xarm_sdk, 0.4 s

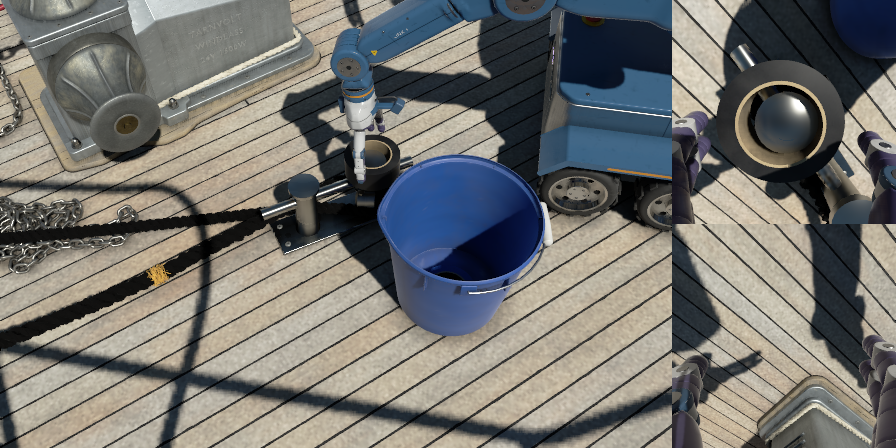R 659 -225 265, 0 0 -100, 0 100 0, 126, tips 0 -75 146, 12 74 147, -12 74 147. L 636 293 180, -14 5 -99, 1 100 5, 126, tips 0 73 146, 12 -72 147, -12 -72 147. Camera 456 1218 1243, 16 -56 -81, -97 -23 -3
right.set_servo_cartesian([659.4, -224.9, 264.8, 180.0, -0.2, -180.0])
right.set_gripper_position(850)
right.move_thumb(0.0, -74.9, 145.6)
right.move_index(11.5, 73.6, 146.7)
right.move_middle(-11.5, 73.6, 146.7)
left.set_servo_cartesian([635.8, 293.4, 180.1, 177.3, -8.3, 179.9])
left.set_gripper_position(850)
left.move_thumb(0.0, 72.7, 145.5)
left.move_index(11.5, -71.6, 147.1)
left.move_middle(-11.5, -71.8, 146.7)

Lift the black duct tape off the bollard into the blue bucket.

right.set_servo_cartesian([659.4, -224.9, 265.1, 180.0, -0.1, -180.0])
left.set_servo_cartesian([633.1, 294.9, 147.3, 177.3, -8.1, 179.8])
left.move_thumb(0.0, 72.6, 145.3)
left.move_index(11.5, -71.3, 147.2)
left.move_middle(-11.5, -72.4, 146.7)
